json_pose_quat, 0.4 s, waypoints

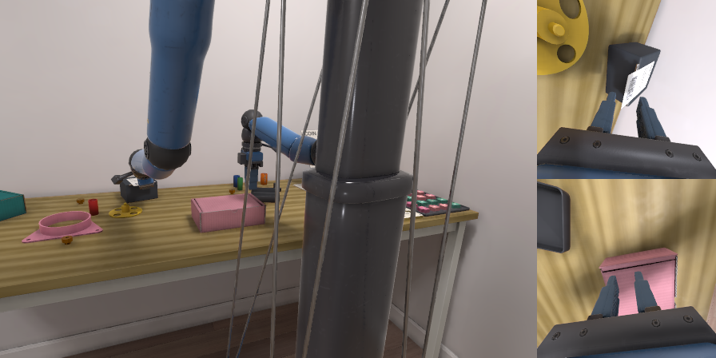R 480 -99 894, 0 0 -100, -100 8 0, 28. L 736 219 875, 85 -12 -51, 52 7 85, 36. Base. Camera -475 365 1194, 84 -47 -25, -48 -88 3
{"right": {"position": [0.480, -0.099, 0.894], "rotation": [0.001, -0.678, 0.735, 0.001], "gripper": 0.028}, "left": {"position": [0.736, 0.219, 0.875], "rotation": [0.394, 0.614, 0.617, 0.295], "gripper": 0.036}, "base": [0.000, 0.000, 0.000]}

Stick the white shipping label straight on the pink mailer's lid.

{"right": {"position": [0.481, -0.099, 0.893]}, "left": {"position": [0.757, 0.223, 0.864], "gripper": 0.000}}
